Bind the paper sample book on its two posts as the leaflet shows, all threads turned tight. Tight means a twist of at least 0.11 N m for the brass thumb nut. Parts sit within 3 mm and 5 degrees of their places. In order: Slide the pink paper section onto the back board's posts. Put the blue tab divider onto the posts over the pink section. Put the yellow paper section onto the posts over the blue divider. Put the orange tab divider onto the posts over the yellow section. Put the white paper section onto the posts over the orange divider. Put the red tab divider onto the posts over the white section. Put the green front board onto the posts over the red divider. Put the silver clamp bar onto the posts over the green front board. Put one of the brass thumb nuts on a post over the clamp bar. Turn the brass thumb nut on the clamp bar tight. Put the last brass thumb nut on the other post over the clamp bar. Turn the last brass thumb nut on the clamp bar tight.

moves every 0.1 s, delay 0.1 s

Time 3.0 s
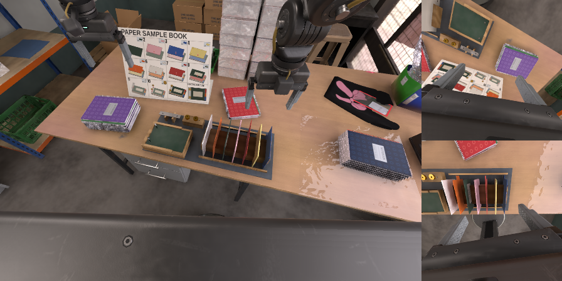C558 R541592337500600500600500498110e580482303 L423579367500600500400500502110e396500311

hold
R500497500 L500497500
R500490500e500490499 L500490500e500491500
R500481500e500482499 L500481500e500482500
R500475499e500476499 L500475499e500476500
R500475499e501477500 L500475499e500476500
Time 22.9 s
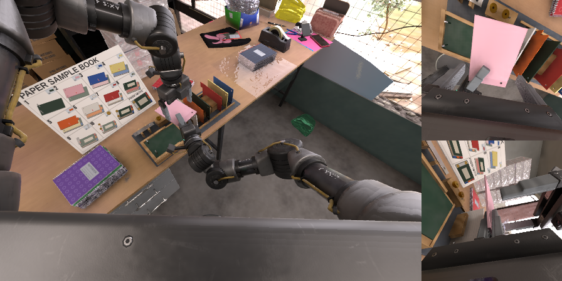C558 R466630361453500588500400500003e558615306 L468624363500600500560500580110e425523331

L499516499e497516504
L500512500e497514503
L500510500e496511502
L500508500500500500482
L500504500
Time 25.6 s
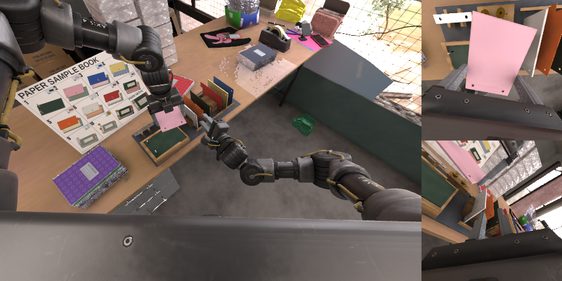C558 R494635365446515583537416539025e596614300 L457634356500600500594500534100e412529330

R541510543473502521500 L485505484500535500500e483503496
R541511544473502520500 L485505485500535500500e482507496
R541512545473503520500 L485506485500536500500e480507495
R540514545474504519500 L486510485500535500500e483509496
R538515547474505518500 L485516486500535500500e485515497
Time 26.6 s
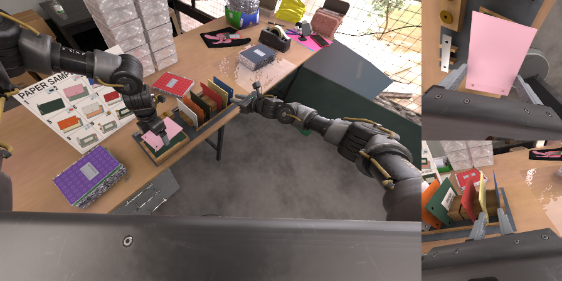C558 R528648405438540567572494570025e604597310 L444646344500600500574500433100e398541327

R504502504 Le500504500
hold
hold
hold
hold
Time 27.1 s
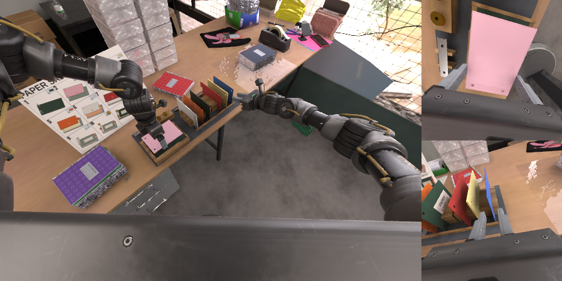C558 R530649409438542566573500569025e602597312 L443649344500600500569500427100e397543327

R493500507 L500503500
R486501514 L500506500
R479502521 L500510500
R477503524 L499512500
R479503522 L500514500
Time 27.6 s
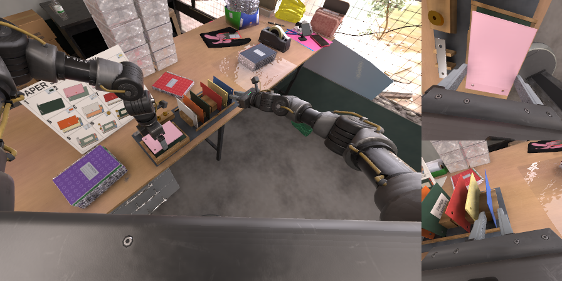C558 R525650413438542566573500569025e595596315 L443650344500600500569500427100e397545327

R484502517500500500474 L500513500
R492501509 L501509500
hold
R500500500
hold
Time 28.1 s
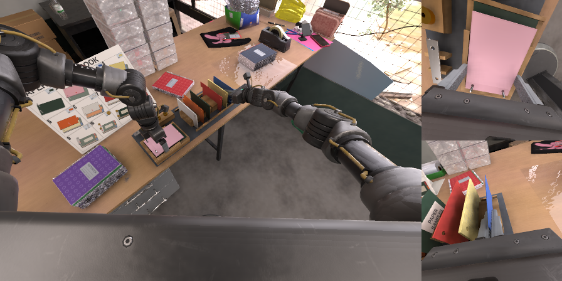C558 R519651420438542566573500569001e581595319 L443656344500600500569500427100e398549327

hold
L499499500500500500510
hold
hold
R500500500
hold
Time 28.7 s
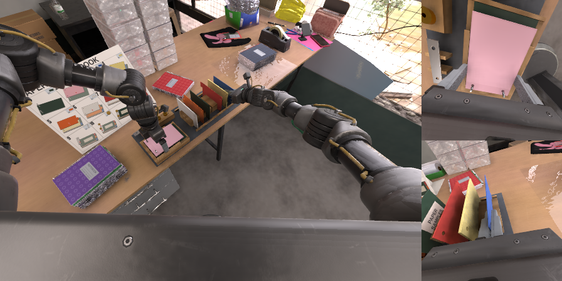C558 R519651420438542566573500569001e581595319 L443656344500600500569500427100e398549327

hold
R500498500 L500498500
R500488500 L500490500
R500476500 L500479500500499500500
R501459499 L501464500500498500500
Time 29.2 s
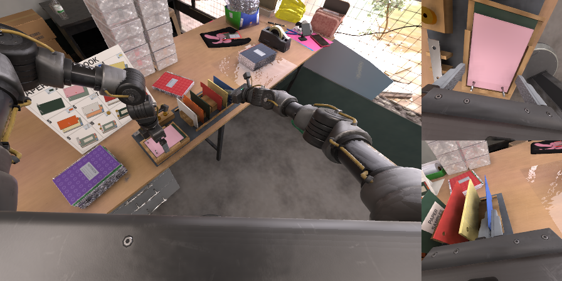C558 R519648420438542566573500569001e584594319 L443653344500600500569500427110e397546327

R501448497 L502454501500495500500
R500440492503499498500 L506450506500486500500e500465496
R497444485506498495500 L509452511500477500500e504467497
R489464475514498489500 L511456515500471500500
R480488466520497483500e518502492 L512461515500470500500
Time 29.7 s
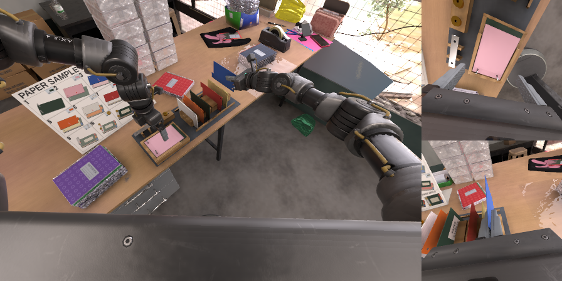C558 R519626418438542567572495569001e596586320 L445634346500600500580500441110e396534325

R472503460524497479500e509509492 L513466515499469500500
R471505459524497477500e501511494 L513472515499469500500
R471507459523497477500e494515495 L514478513500469500500
R470506460523497476500e487515498 L515483513500469500500
R468507461524497477500e478517500 L515487512500469500500
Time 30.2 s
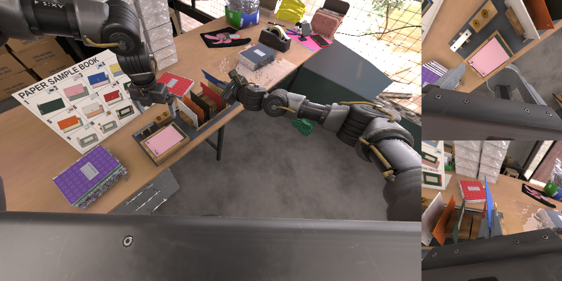C558 R506624397449533579557443560001e599590317 L452617354500600500600500494110e403525326

R465507462525497478500e469518502 L516491511500469500500e519494505
R462508463525497478500 L515494511500469501500e521491504
R460507464525497478500 L516497510500469501500e521496505
R457507462526497479500 L517504510500469500500e518505506
R454507462526498480500 L518511509500469500500
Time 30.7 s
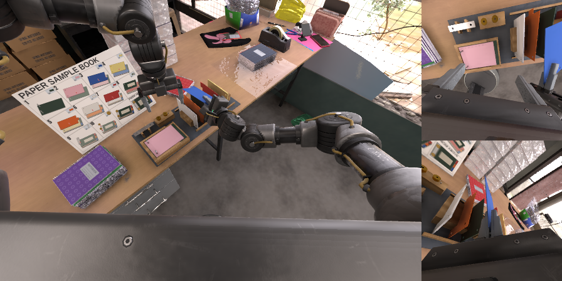C558 R488628379454517587525408531001e580599317 L459614359500600500589500545110e412524329

R453506462522498483500 L517518508500472500500
R455504465518498486500 L516521506501475500500
R465502472513498490500e464524480 L512520504501480500500
R474501480508499494500e477523480 L510515502500486500500
R487500490e490515486 L505508501500492500500
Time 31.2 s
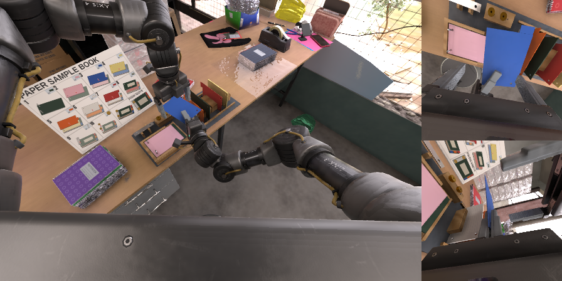C558 R469630363453502588502400503001e560609311 L467622362500600500565500576110e418531332

hold
R500500500501500500500
L500500500
hold
L500503500
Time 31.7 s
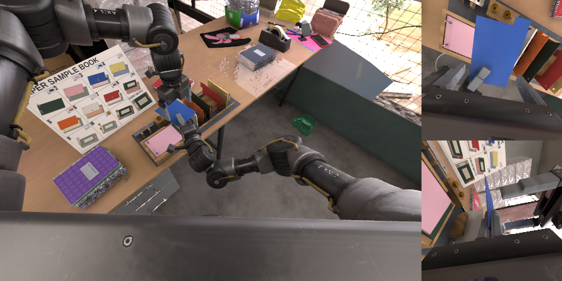C558 R466630361453500588500400500001e557613308 L468624363500600500559500581110e420533332

L500510500
R500500499 L500514500
L500514500
L500511500
L500509499
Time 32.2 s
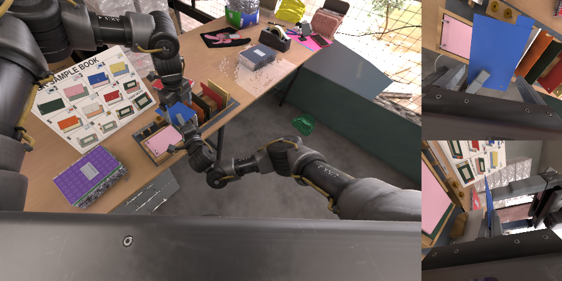C558 R466630361453500588500400500001e557613308 L468628363500600500559500581110e420536333

L500507499500500500482
hold
hold
R500499500500499500500
R500499500500499500525
